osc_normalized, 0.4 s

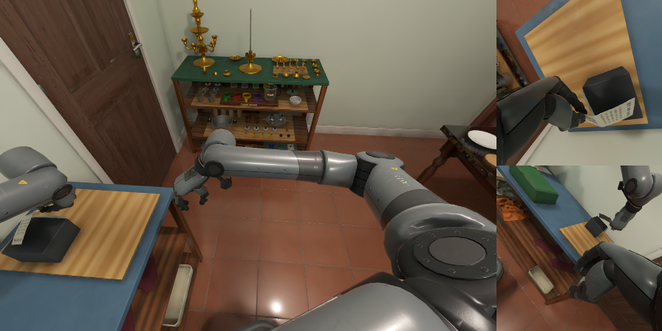R 506 -1 909, 1 0 -100, 13 99 0, 31, tips 17 23 123, 26 71 125, 6 71 125, -13 40 67. L 642 406 923, 27 80 -54, -16 59 79, 0, tips 15 -39 123, 23 -47 124, 6 -44 70, -13 -40 62. Base. Camera 125 -29 1446, 63 -25 -73, -37 -93 0

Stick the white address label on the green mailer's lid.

[0.000, 0.000, 0.000, 0.000, 0.000, 0.000, 0.35, 0.000, 0.000, 0.000, 0.000, 0.000, 0.000, 0.000, 0.000, 0.000, 0.000, 0.000, 0.000, -0.232, -0.018, 0.320, -0.259, -0.169, 0.323, 1.00, 0.008, 0.001, 0.002, 0.000, 0.000, 0.000, 0.000, -0.001, -0.028, -0.001, -0.007, -0.028, 0.000, 0.000, 0.002]
